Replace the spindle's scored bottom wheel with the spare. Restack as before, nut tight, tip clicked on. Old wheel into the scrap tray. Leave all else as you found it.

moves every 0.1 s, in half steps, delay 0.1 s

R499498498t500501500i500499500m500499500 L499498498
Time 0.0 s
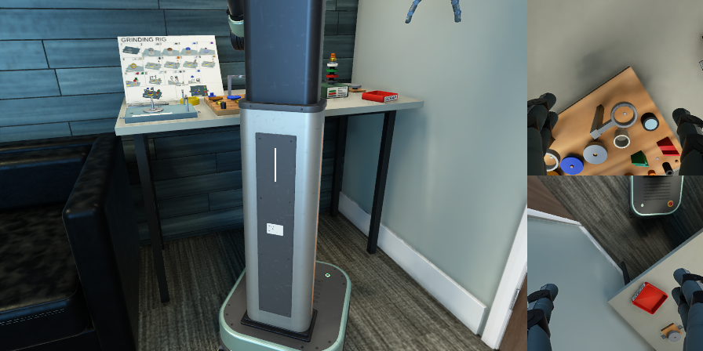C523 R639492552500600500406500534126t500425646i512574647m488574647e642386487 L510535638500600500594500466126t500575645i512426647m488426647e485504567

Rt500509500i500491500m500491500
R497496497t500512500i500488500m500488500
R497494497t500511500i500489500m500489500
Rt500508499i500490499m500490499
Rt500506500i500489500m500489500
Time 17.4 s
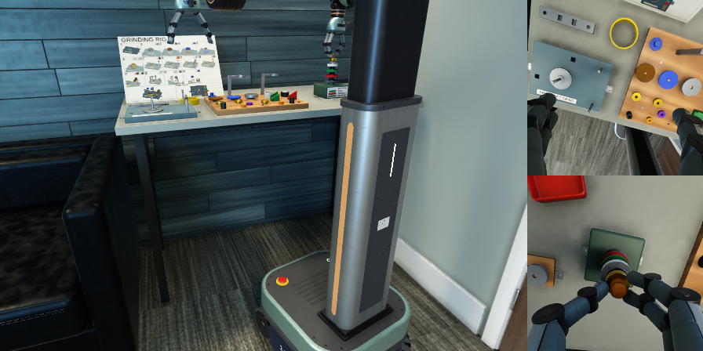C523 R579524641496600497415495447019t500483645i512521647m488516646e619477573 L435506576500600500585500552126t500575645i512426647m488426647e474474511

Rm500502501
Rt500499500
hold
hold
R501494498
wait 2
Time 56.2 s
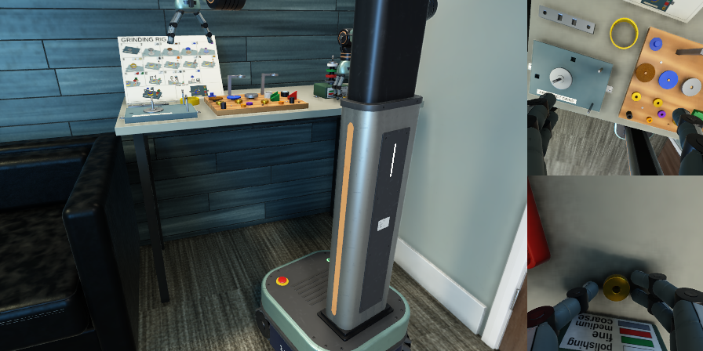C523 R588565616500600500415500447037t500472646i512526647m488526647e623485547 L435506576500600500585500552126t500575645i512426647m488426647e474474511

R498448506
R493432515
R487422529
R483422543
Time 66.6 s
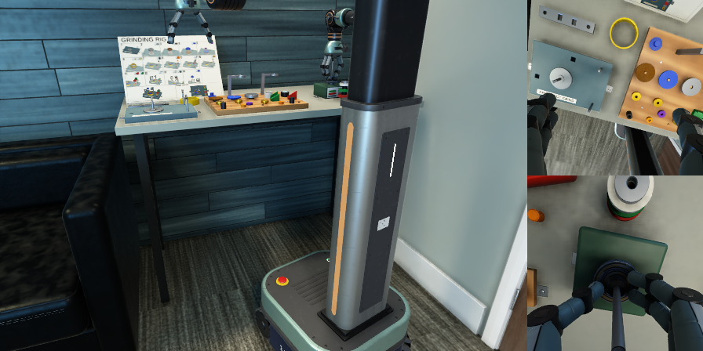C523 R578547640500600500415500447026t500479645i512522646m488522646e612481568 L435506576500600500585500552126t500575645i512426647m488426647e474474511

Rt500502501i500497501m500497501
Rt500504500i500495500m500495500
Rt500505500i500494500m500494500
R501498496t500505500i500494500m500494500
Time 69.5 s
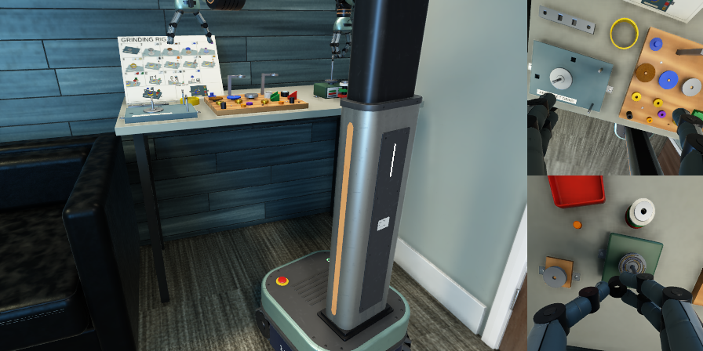C523 R589526643500600500415500447010t500486645i512513646m488514647e626475573 L435506576500600500585500552126t500575645i512426647m488426647e474474511

R567578514
R564576515
R563578513
R555576510
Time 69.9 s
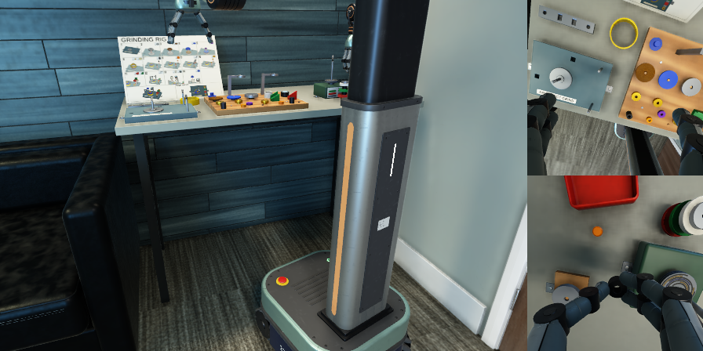C523 R603543647500600499415499447010t500486645i512513646m488514647e630473572 L435506576500600500585500552126t500575645i512426647m488426647e474474511

R543574509
R524562503
R511548499
R503528497
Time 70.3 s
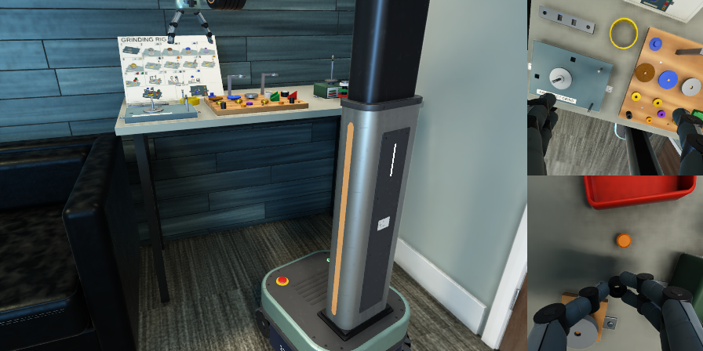C523 R613559649499600499415499447010t500486645i512513646m488514647e626473575 L435506576500600500585500552126t500575645i512426647m488426647e474474511

R499514496
R499506498
R501506498t500509496i500493497m500492497
Rt500503499i500498499m500497499
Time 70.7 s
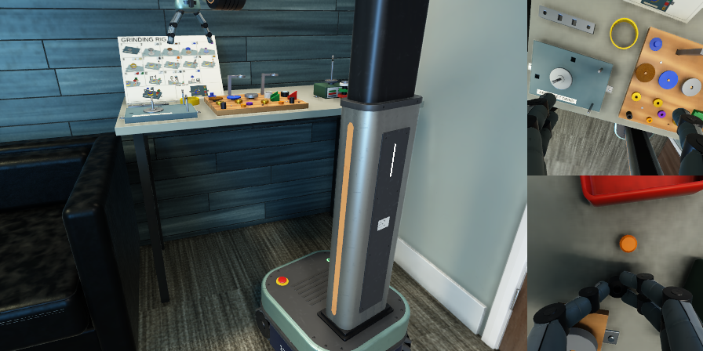C523 R613564649500600500415500447010t500486645i512513646m488514647e623473576 L435506576500600500585500552126t500575645i512426647m488426647e474474511

Rt500499500i500501500m500501500
R499498498t500498500i500502500m500502500
Rt500497500i500503500m500503500
Rt500496500i500504500m500504500
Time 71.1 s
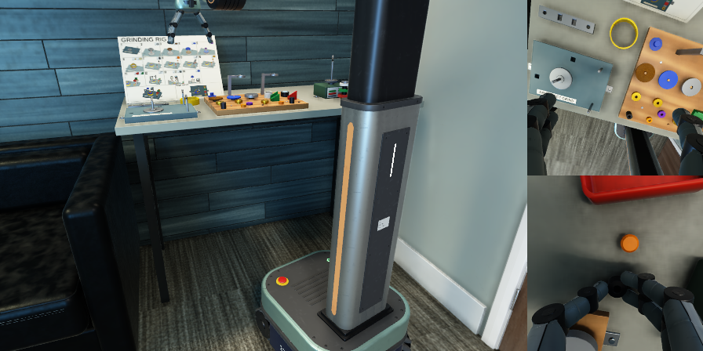C523 R613565649500600500415500447014t500484645i512515647m488515647e622473577 L435506576500600500585500552126t500575645i512426647m488426647e474474511

Rt500494500i500507500m500507500
Rm500505500
hold
hold
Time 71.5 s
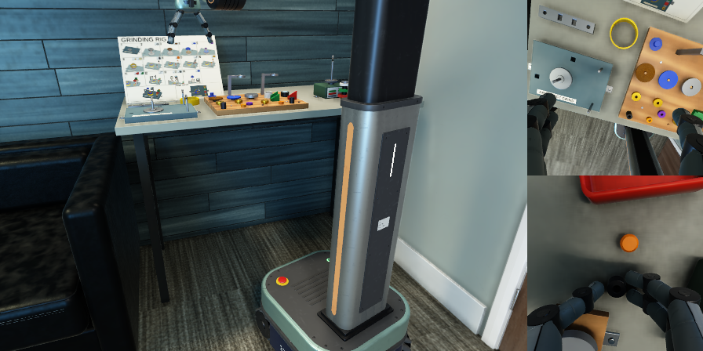C523 R613565649500600500415500447026t500478645i512521647m488521647e622473577 L435506576500600500585500552126t500575645i512426647m488426647e474474511

hold
hold
R501484496t500491500i500508500m500508500
R500468494t500483500i500517500m500517500
R494448484504500501500t500482500i500518500m500518500
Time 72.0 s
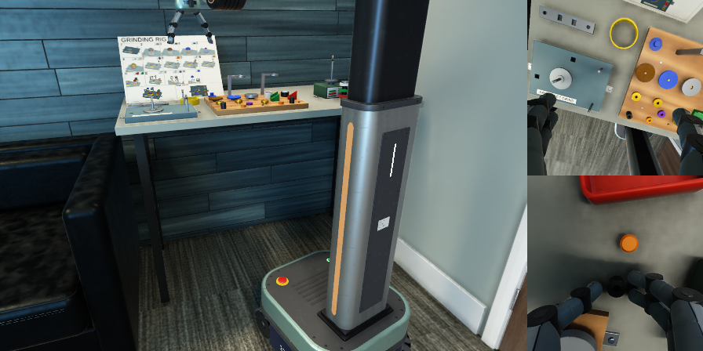C523 R613564649500600500415500447031t500475645i512524647m488523647e623473576 L435506576500600500585500552126t500575645i512426647m488426647e474474511

R489436467508500502500
R480434448511500505500
R468438438512500510500
R446446442514500510500
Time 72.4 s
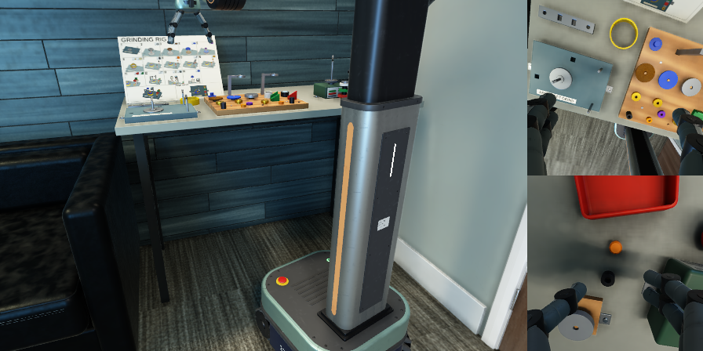C523 R611552643498600505415501447065t500458645i512540647m488540647e636473567 L435506576500600500585500552126t500575645i512426647m488426647e474474511

R428456455515500511500
R413470476517500512500
R411486496515500511500
R410500508514500510500
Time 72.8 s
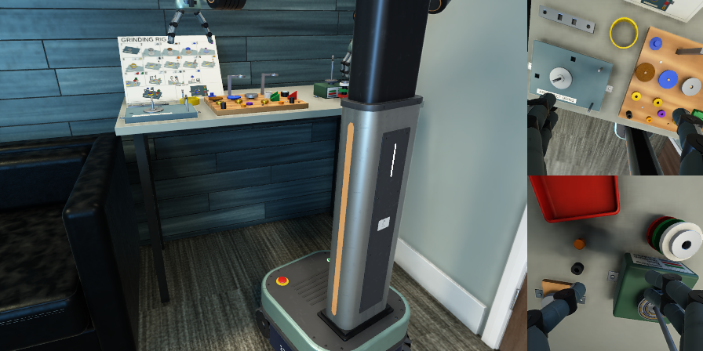C523 R597543634491598516415501447066t500458645i512541647m488541647e642474557 L435506576500600500585500552126t500575645i512426647m488426647e474474512

R418510517512500508500
R439522521509500505500
R465530519
R484528510
